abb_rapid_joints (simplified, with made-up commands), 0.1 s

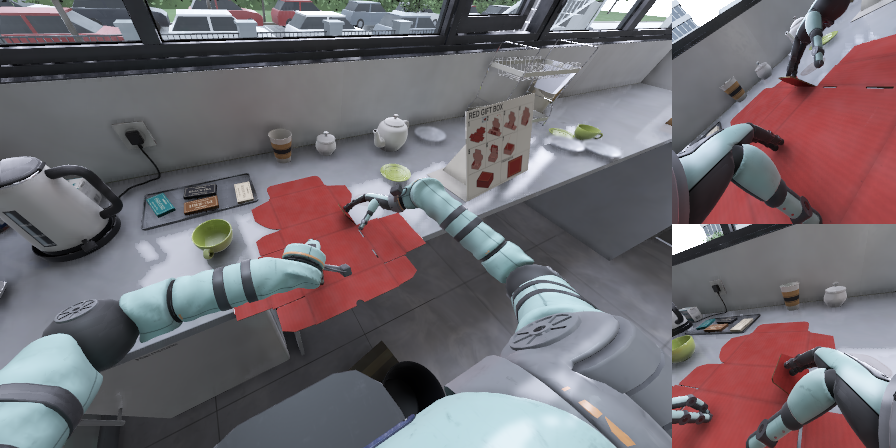R joints 18 54 -6 95 107 -64 49, 504 -295 913, -6 80 -60, 98 -7 -18, 81, tips 13 -11 103, 18 90 104, 3 90 106. L joints 71 11 -77 93 51 -90 115, 426 -153 863, 0 -18 -98, -97 25 -5, 81, tips 13 11 103, 18 -89 104, 4 -90 105. Torso joints 255. Base. Head -25 42. Camera 125 -37 1380, 59 -31 -74, -42 -91 5
T_ROB_R: MoveAbsJ [17.8,54.5,-6.3,95.3,107.1,-64.1,48.7], v10, fine, tool0;
T_ROB_R: g_MoveTo 80.6;
T_ROB_R: Set_thumb [12.8,-10.5,103.3];
T_ROB_R: Set_index [18.0,89.8,104.0];
T_ROB_R: Set_middle [3.2,89.6,105.6];
T_ROB_L: MoveAbsJ [71.4,10.6,-76.5,93.2,51.4,-89.9,115.4], v10, fine, tool0;
T_ROB_L: g_MoveTo 80.6;
T_ROB_L: Set_thumb [12.6,11.1,103.0];
T_ROB_L: Set_index [17.8,-89.2,104.2];
T_ROB_L: Set_middle [3.8,-90.2,104.7];
Set_torso [254.7];
Set_base [0.0,0.0,0.0];
Set_head [-25.0,42.0];

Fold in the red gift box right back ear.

T_ROB_R: MoveAbsJ [18.3,52.3,-10.3,98.7,93.4,-59.9,51.2], v200, fine, tool0;
T_ROB_R: Set_thumb [12.6,-10.3,103.3];
T_ROB_R: Set_index [18.0,88.8,104.0];
T_ROB_R: Set_middle [3.3,89.8,105.6];
T_ROB_L: MoveAbsJ [71.1,10.4,-76.8,92.5,51.0,-89.1,115.1], v30, fine, tool0;
T_ROB_L: Set_thumb [13.6,8.5,103.9];
T_ROB_L: Set_index [17.8,-89.0,104.3];
T_ROB_L: Set_middle [2.7,-89.7,105.6];
